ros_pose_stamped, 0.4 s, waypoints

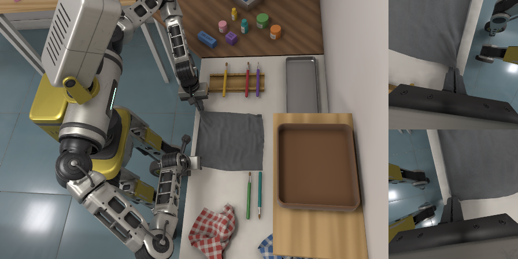R 288 -42 18, 14 34 -93, 99 -1 15, 1. L 290 202 20, 14 -18 -97, -99 1 -14, 2. Base. Camera 549 -502 1222, -20 44 -88, 98 10 -17
right_pose: {position: {x: 0.2879, y: -0.0417, z: 0.0183}, orientation: {x: -0.687, y: -0.702, z: -0.175, w: 0.070}}
right_gripper: {position: 0.0014}
left_pose: {position: {x: 0.2896, y: 0.2018, z: 0.0199}, orientation: {x: 0.695, y: -0.710, z: 0.113, w: 0.011}}
left_gripper: {position: 0.0017}
base: {forward: 0.0000, left: 0.0000, turn_left: 0.000}

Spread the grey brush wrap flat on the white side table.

right_pose: {position: {x: 0.2876, y: -0.0427, z: 0.0180}, orientation: {x: -0.688, y: -0.702, z: -0.169, w: 0.071}}
right_gripper: {position: 0.0134}
left_pose: {position: {x: 0.2889, y: 0.2025, z: 0.0190}, orientation: {x: 0.695, y: -0.710, z: 0.108, w: 0.010}}
left_gripper: {position: 0.0127}
